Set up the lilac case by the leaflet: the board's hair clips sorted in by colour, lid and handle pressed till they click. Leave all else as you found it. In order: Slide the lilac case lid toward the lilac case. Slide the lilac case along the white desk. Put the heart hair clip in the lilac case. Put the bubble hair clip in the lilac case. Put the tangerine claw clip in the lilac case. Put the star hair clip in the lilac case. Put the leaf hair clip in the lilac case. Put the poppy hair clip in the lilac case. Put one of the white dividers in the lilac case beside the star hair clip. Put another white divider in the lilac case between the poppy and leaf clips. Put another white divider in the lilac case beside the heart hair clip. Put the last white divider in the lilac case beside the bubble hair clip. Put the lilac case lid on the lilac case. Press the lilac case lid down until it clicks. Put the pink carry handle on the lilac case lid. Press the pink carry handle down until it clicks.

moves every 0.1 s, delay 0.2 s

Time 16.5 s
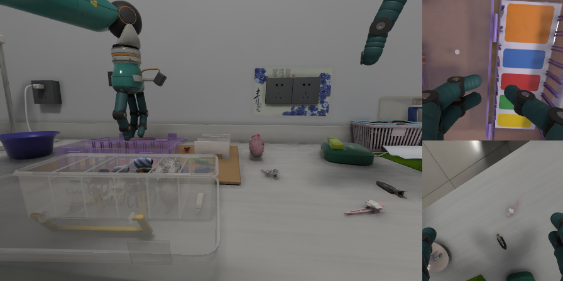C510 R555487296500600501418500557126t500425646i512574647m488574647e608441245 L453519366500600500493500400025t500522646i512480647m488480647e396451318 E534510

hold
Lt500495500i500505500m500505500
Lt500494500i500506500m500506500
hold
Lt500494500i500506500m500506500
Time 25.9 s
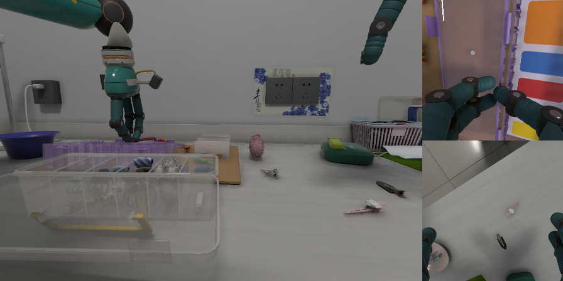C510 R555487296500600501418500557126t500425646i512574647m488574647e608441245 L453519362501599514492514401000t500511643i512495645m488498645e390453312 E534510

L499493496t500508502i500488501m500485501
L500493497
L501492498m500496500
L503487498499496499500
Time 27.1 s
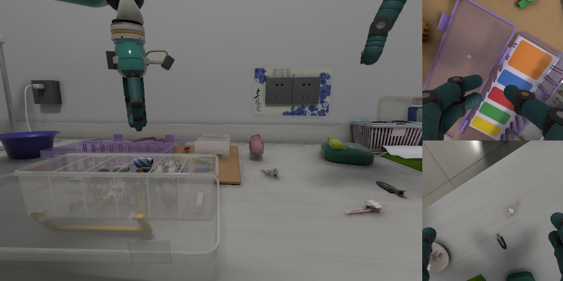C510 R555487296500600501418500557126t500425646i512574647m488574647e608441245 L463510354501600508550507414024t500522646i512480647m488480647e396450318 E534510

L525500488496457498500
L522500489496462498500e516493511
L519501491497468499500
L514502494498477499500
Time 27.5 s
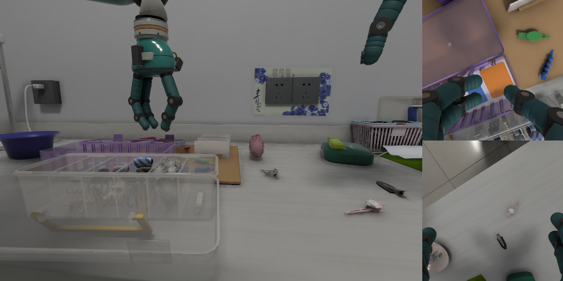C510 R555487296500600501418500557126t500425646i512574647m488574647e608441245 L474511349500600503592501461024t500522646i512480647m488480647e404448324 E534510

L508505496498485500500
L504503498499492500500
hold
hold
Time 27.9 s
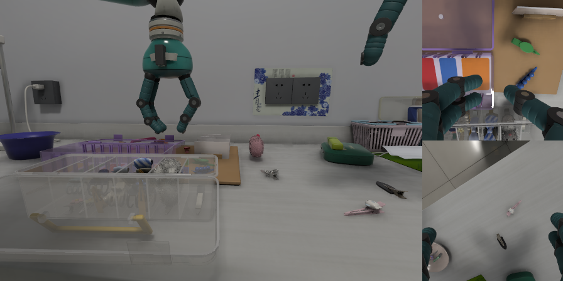C510 R555487296500600501418500557126t500425646i512574647m488574647e608441245 L479512346500600500600500491024t500522646i512480647m488480647e407447327 E534510

hold
L498506497
L497512494
L498518496
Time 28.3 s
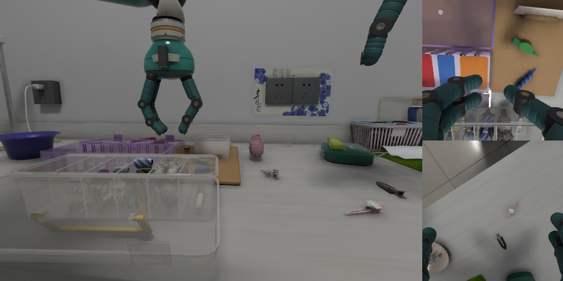C510 R555487296500600501418500557126t500425646i512574647m488574647e608441245 L479514345500600500600500492024t500522646i512480647m488480647e407447326 E534510

L499521499
L500520500
L500514500
L500508500
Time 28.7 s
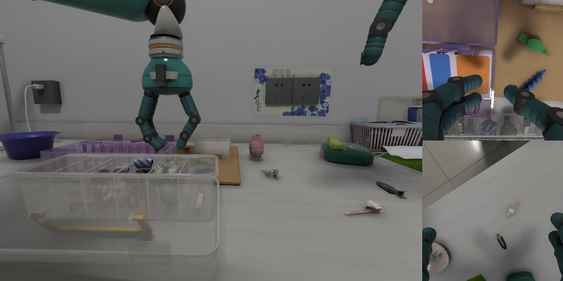C510 R555487296500600501418500557126t500425646i512574647m488574647e608441245 L479521344500600500600500492024t500522646i512480647m488480647e407449327 E534510

hold
L500500500
Lt500495500i500504500m500504500
Lt500494500i500505500m500505500
Lt500494500m500505500
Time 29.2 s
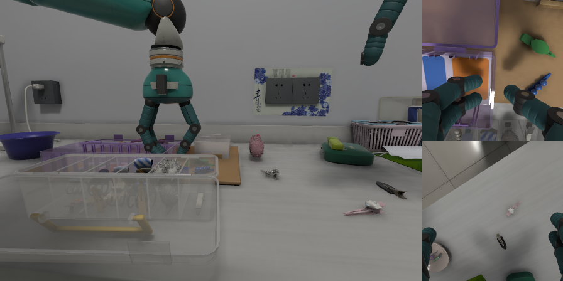C510 R555487296500600501418500557126t500425646i512574647m488574647e608441245 L479523344500600500600500492023t500521646i512481647m488481647e407449327 E534510

Lt500494500i500505500m500505500
Lt500494500i500505500m500505500
Lt500494500i500505500m500505500
Lt500494500i500505500m500505500
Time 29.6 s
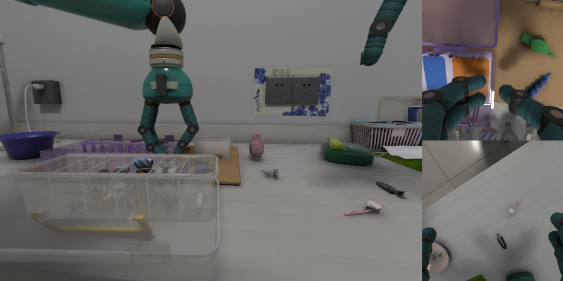C510 R555487296500600501418500557126t500425646i512574647m488574647e608441245 L479523344500600500600500492011t500514646i512486647m488486647e407449327 E534510

Lt500494500i500505500m500505500
Lt500499500i500505500m500505500
Lt500500499i500505500m500505500
Lt500495497i500503498m500503498
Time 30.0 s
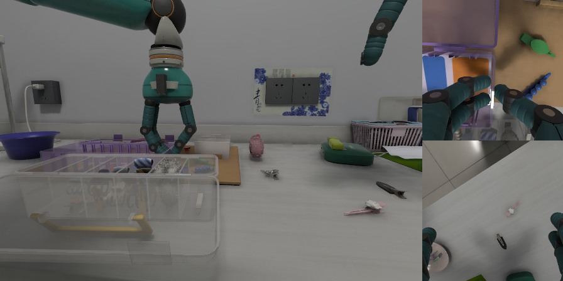C510 R555487296500600501418500557126t500425646i512574647m488574647e608441245 L479523344500600500600500492000t500508646i512491647m488491647e407449327 E534510

Lt500489495i500505497m500505497
Lt500486494i500506496m500507496
Li500507497
L497500501t500489495
L493500502
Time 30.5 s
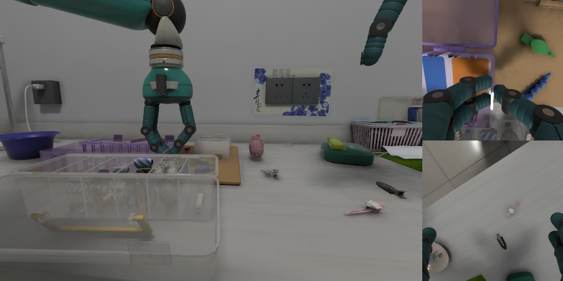C510 R555487296500600501418500557126t500425646i512574647m488574647e608441245 L479523344500600500600500492000t500507645i512492646m488492647e407449327 E534510

L489500503
L485500503
L481500504
L478500505
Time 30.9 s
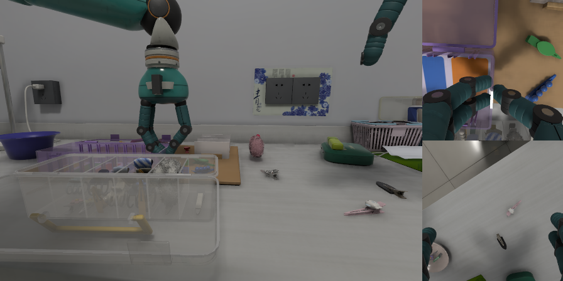C510 R555487296500600501418500557126t500425646i512574647m488574647e608441245 L475523345500600500600500492000t500507645i512492646m488492647e404450325 E534510

L478500506
L478500506
L480500505
L482500504
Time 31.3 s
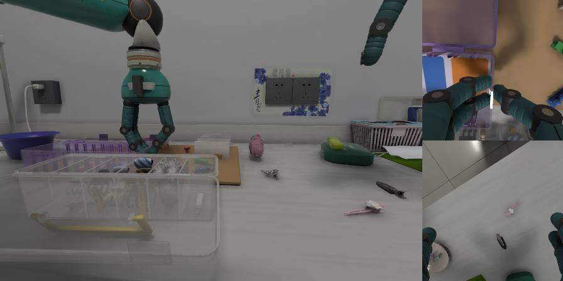C510 R555487296500600501418500557126t500425646i512574647m488574647e608441245 L466523348500600500600500492000t500507645i512492646m488492647e397451319 E534510

L487500503
L492500502t500492496i500506497m500506497
L496500501t500497499i500502499m500502499
Lt500501500i500499500m500499500
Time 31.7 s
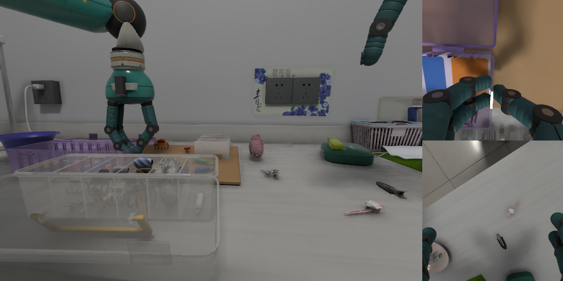C510 R555487296500600501418500557126t500425646i512574647m488574647e608441245 L459523349500600500600500492000t500507645i512492646m488492647e393452315 E534510

Lt500502500i500498500m500498500
L500501500t500503500i500497500m500497500
Lt500504500i500495500m500496500
Lt500511500i500491500m500491500
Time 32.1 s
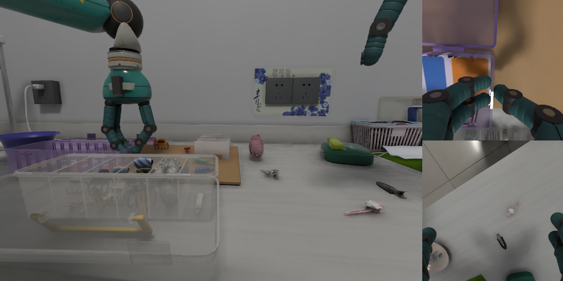C510 R555487296500600501418500557126t500425646i512574647m488574647e608441245 L459523349500600500600500492002t500509646i512490646m488490647e393452315 E534510

hold
hold
L500492500t500502500i500498500m500498500
L501484502t500502500i500498500m500497500
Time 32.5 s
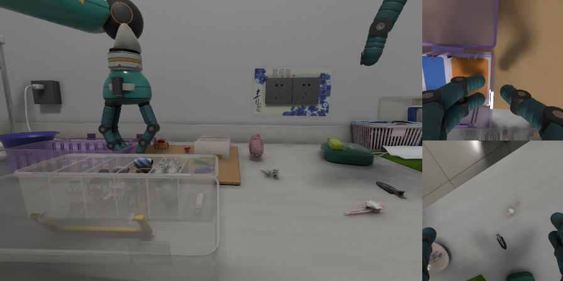C510 R555487296500600501418500557126t500425646i512574647m488574647e608441245 L459524349500600500600500492020t500519646i512482646m488482647e393452315 E534510

L506478509i500498500
L512476518500501500500
L519482530500502500500
L525490539500503500500
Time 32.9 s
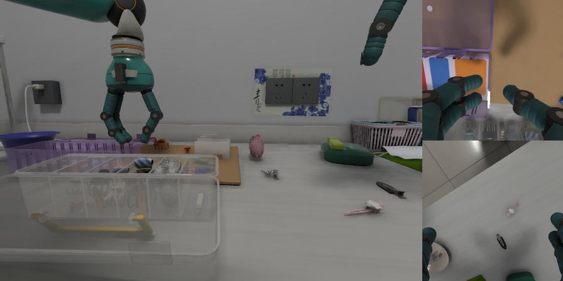C510 R555487296500600501418500557126t500425646i512574647m488574647e608441245 L461515354500600500600500491024t500521646i512480646m488480647e396451317 E534510

L529496546500503500500e539493529
L530500548500503500500e543494528
L528506545501503500500e543497525
L525514541501503500500e540502521
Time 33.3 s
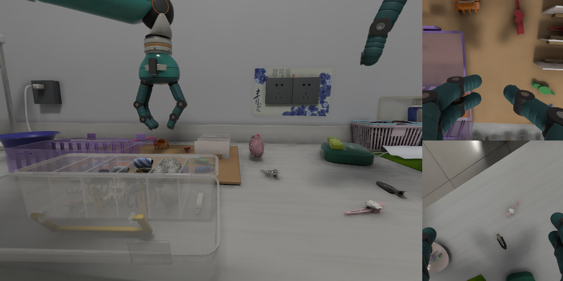C510 R556487296500600501418500557126t500425646i512574647m488574647e608441245 L473512373500600499599500487025t500521646i512480646m488479647e412448330 E534510

L519514532e532505516
L513510521501501500500e521504509
L506505510
hold
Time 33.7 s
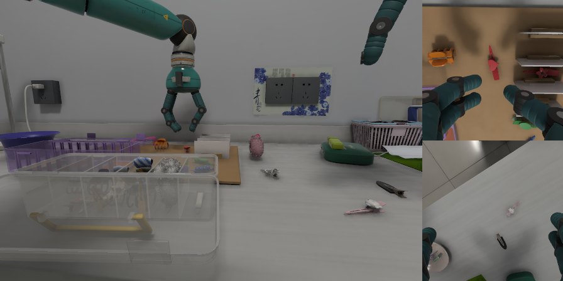C510 R555487296500600501418500557126t500425646i512574647m488574647e608441245 L482517386499600499599500484025t500521646i512480646m488479647e426449337 E534510

hold
hold
L499506501
L498513502500501500500
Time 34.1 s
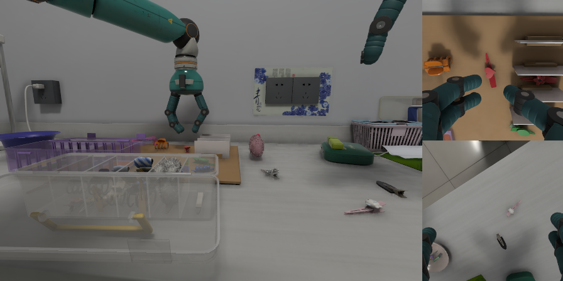C510 R555487296500600501418500557126t500425646i512574647m488574647e608441245 L482518387500600500599500484025t500521646i512480646m488479647e427449337 E534510

L498520502
L499523501
L499521500
L500515500
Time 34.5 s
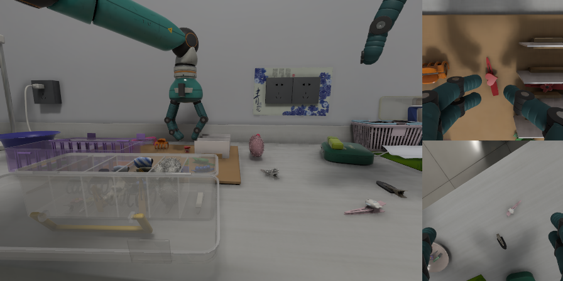C510 R555487296500600501418500557126t500425646i512574647m488574647e608441245 L482525388500600500599500483025t500521646i512480646m488479647e427452338 E534510

L500508500
hold
hold
L500500500
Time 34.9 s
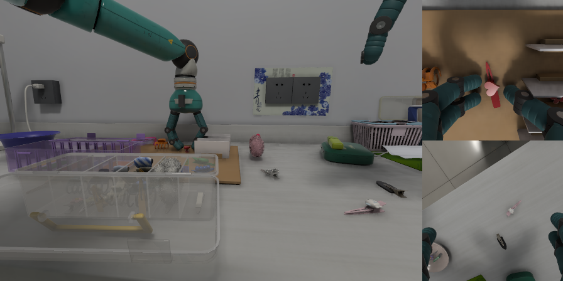C510 R555487296500600501418500557126t500425646i512574647m488574647e608441245 L481529388500600500599500483025t500521646i512480646m488479647e428453339 E534510

hold
L500501500
L500502500
L500502500
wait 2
L500502500
L500503500
hold
Lt500501500
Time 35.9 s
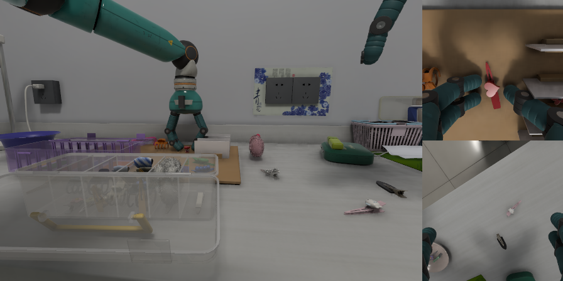C510 R555487295500600501418500557126t500425646i512574647m488574647e608441245 L481530388500600500599500483025t500521645i512480646m488479646e428454339 E534510

hold
L500503500
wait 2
L500502500t500496500i500503500m500504500
Li500504500
Lt500495500
L500502500t500495500i500504500m500505500
Lt500495500i500504500
Lt500495500i500504500m500505500
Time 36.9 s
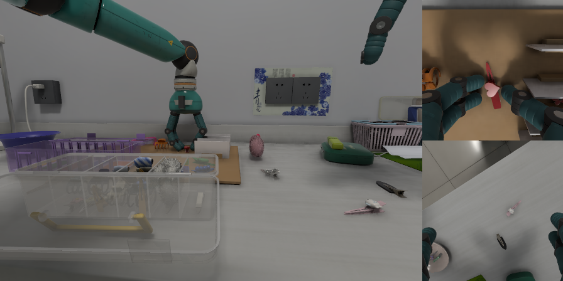C510 R555487296500600501418500557126t500425646i512574647m488574647e608441245 L481530388500600500599500483018t500517646i512483646m488480647e428454339 E534510

Lt500495500i500504500m500506500
Lt500500499i500499500
Lt500501500m500507500
Lm500507499
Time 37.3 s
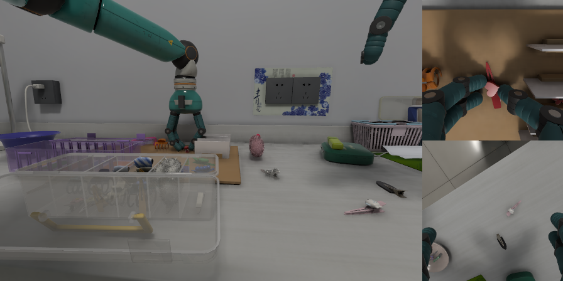C510 R555487296500600501418500557126t500425646i512574647m488574647e608441245 L481530388499600500599501483014t500514646i512485647m488482647e428454339 E534510

Lm500508499
Li500501500m500508499
Lm500508499
Lm500508499
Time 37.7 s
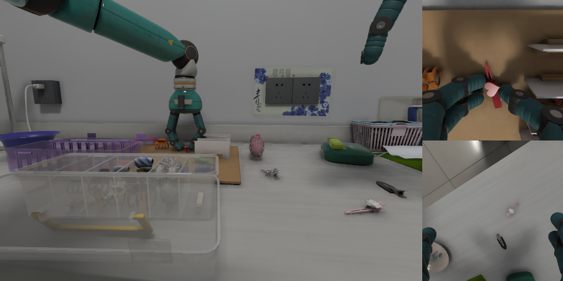C510 R555487296500600501418500557126t500425646i512574647m488574647e608441245 L481530388499600500599501483014t500515646i512484647m488484648e428454339 E534510

hold
Lm500508499
Lm500508499
Lm500508499
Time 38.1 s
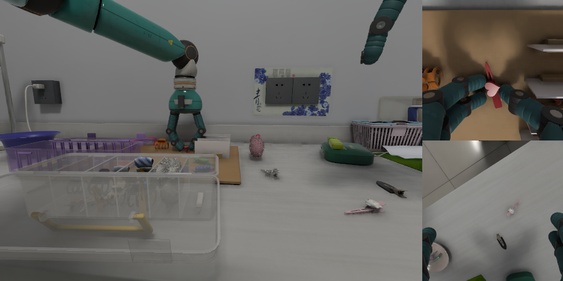C510 R555487296500600501418500557126t500425646i512574647m488574647e608441245 L481530388499600500599501483012t500516646i512484647m488488648e428454339 E534510

Lt500498500i500501500m500503499
Lt500494498i500504499m500506498
L502502499
L500495498t500495498i500505499m500506498
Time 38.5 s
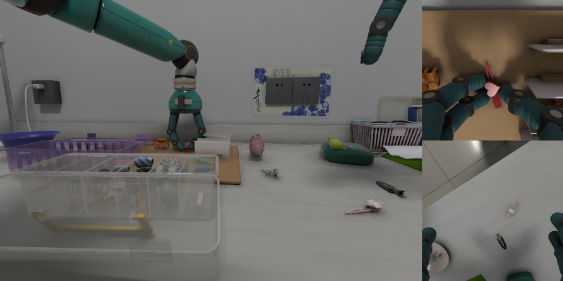C510 R555487296500600501418500557126t500425646i512574647m488574647e608441245 L481530388499600500599501483010t500514646i512485647m488489647e428454339 E534510

L496485496i500505498
L485474489500499499500t500497499i500504499m500502499
L475469480500498499500
L464472472500498500500m500501500
